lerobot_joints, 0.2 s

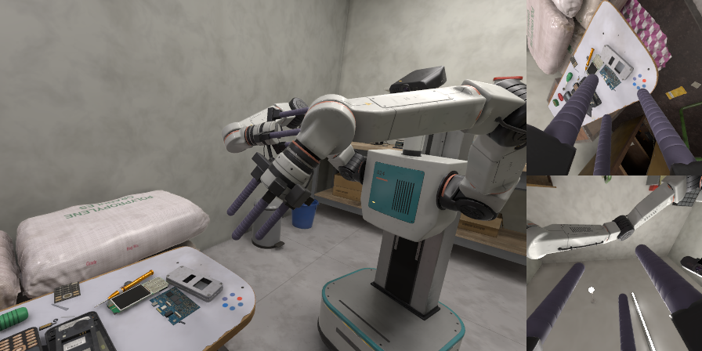R joints 136 26 34 81 96 -115 61, 572 -22 336, -45 87 20, -64 -15 -75, 88. L joints 136 16 32 67 -10 -53 -71, 828 123 154, 48 -31 -82, -83 13 -54, 69. Torso joints 399. Camera 1034 517 361, -51 -83 -23, -86 51 6
{"right_j1.pos": 135.9, "right_j2.pos": 25.7, "right_j3.pos": 34.0, "right_j4.pos": 81.0, "right_j5.pos": 96.4, "right_j6.pos": -114.9, "right_j7.pos": 60.7, "right_grip.pos": 76, "left_j1.pos": 136.3, "left_j2.pos": 16.1, "left_j3.pos": 32.1, "left_j4.pos": 67.4, "left_j5.pos": -10.1, "left_j6.pos": -53.3, "left_j7.pos": -71.0, "left_grip.pos": 59, "t1.pos": 398.6}

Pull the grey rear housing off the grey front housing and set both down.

{"right_j1.pos": 136.5, "right_j2.pos": 27.2, "right_j3.pos": 33.7, "right_j4.pos": 83.9, "right_j5.pos": 100.5, "right_j6.pos": -108.1, "right_j7.pos": 55.2, "right_grip.pos": 76, "left_j1.pos": 131.7, "left_j2.pos": 17.3, "left_j3.pos": 36.8, "left_j4.pos": 63.9, "left_j5.pos": -11.1, "left_j6.pos": -53.5, "left_j7.pos": -80.8, "left_grip.pos": 59, "t1.pos": 398.6}
